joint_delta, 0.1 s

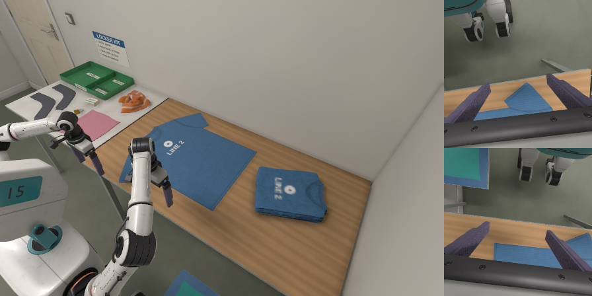R joints 154 24 -125 81 -35 100 -137, 407 -160 305, 0 0 -100, 0 100 0, 128. L joints 152 42 -120 100 -46 99 -131, 376 226 250, 1 0 -100, 0 100 0, 128. Torso joints 214. Base. Camera 67 -680 1129, 60 39 -70, 56 -83 2

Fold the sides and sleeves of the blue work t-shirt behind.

R498499500498500500499500 L498499500498500500499500 B539500500
